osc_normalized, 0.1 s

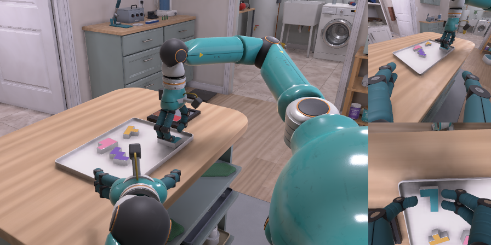R 426 -337 31, -1 0 -100, 29 96 0, 41, tips 0 -30 130, 12 28 131, -12 28 131. L 419 -36 96, 36 -87 -34, -93 -38 -2, 126, tips 0 75 145, 12 -74 147, -12 -74 147. Base. Camera 216 456 461, 20 -88 -43, -97 -23 1

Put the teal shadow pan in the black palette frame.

[0.005, -0.004, -0.025, 0.000, 0.000, 0.000, 0.35, 0.000, 0.000, 0.000, 0.000, 0.000, 0.000, 0.000, 0.000, 0.000, 0.000, 0.000, 0.000, 0.000, 0.000, 0.000, -1.00, 0.000, 0.000, 0.000, 0.000, 0.000, 0.000, 0.000, 0.000, 0.000, 0.000, 0.000, 0.000]
